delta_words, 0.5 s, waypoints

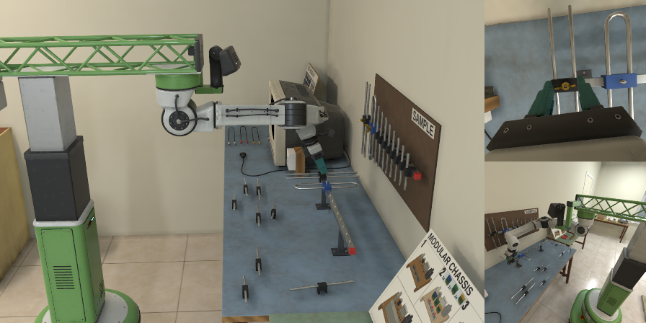R 313 829 2050, 39 92 4, 11 0 -99, 44. Base. Camera 978, -1 36 93, 100 2 0

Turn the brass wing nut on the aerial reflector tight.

R right 1 up 1 away 1 tipnear 2 tipleft 22 B500500500
